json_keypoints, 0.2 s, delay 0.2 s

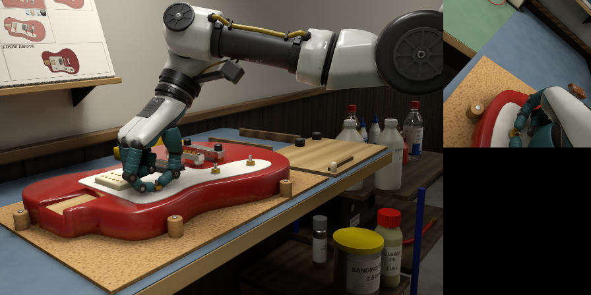R 615 -160 53, 0 0 -100, 50 87 0, 2, tips 17 34 107, 20 59 109, 7 44 70, -10 41 62, -22 41 57. Base. Camera 343 369 258, 29 -93 -24, -96 -29 -4
{"arm": {"points": [615.7, -159.8, 172.6, 609.6, -169.8, 52.6, 620.8, -150.4, 52.5], "thumb": [17.2, 33.7, 106.8], "index": [19.8, 58.5, 108.9], "middle": [6.6, 43.8, 69.6], "ring": [-9.9, 41.1, 62.4], "little": [-21.9, 40.8, 56.5]}, "base": [0.0, 0.0, 0.000]}

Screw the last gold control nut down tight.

{"arm": {"points": [614.4, -159.6, 172.0, 607.2, -171.4, 52.0, 620.6, -148.2, 51.9], "thumb": [19.4, 30.8, 106.2], "index": [17.6, 62.7, 107.8], "middle": [6.6, 43.8, 68.9], "ring": [-9.9, 41.1, 62.6], "little": [-21.7, 40.8, 56.5]}, "base": [-0.1, 0.1, 0.000]}
